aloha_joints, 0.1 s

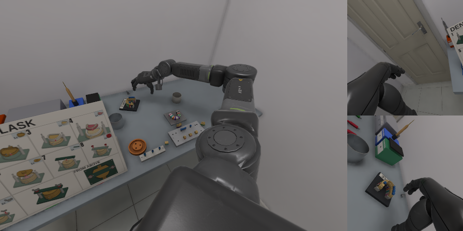R joints 73 87 -77 88 99 -31 -35, 512 -541 870, 27 -18 -94, 89 43 17, 83, tips 15 -2 124, 24 95 126, 7 95 125, -10 40 66, -21 39 59. L joints 53 110 -29 137 74 -49 49, 397 361 1065, 34 0 -94, -94 0 -34, 96, tips 15 12 123, 21 -106 124, 4 -106 125, -13 -107 122, -28 -104 102. Torso joints 228. Base. Head -60 43. Camera 83 -73 1317, 30 -63 -72, -86 -50 9
[0.929, 1.926, -0.508, 2.390, 1.297, -0.854, 0.860, 1.00, 0.015, 0.012, 0.123, 0.021, -0.106, 0.124, 0.004, -0.106, 0.125, -0.013, -0.107, 0.122, -0.028, -0.104, 0.102, 1.266, 1.519, -1.337, 1.543, 1.736, -0.547, -0.612, 0.86, 0.015, -0.002, 0.124, 0.024, 0.095, 0.126, 0.007, 0.095, 0.125, -0.010, 0.040, 0.066, -0.021, 0.039, 0.059, 0.228, 0.000, 0.000, 0.000, -1.043, 0.749]

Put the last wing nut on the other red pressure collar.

[0.928, 1.926, -0.508, 2.389, 1.298, -0.854, 0.859, 1.00, 0.015, 0.012, 0.123, 0.021, -0.106, 0.124, 0.004, -0.106, 0.125, -0.013, -0.107, 0.122, -0.028, -0.104, 0.102, 1.345, 1.285, -1.364, 1.258, 1.578, -0.636, -0.405, 0.86, 0.015, -0.002, 0.124, 0.024, 0.096, 0.126, 0.007, 0.096, 0.125, -0.010, 0.040, 0.066, -0.021, 0.039, 0.059, 0.228, 0.000, 0.000, 0.000, -1.043, 0.749]
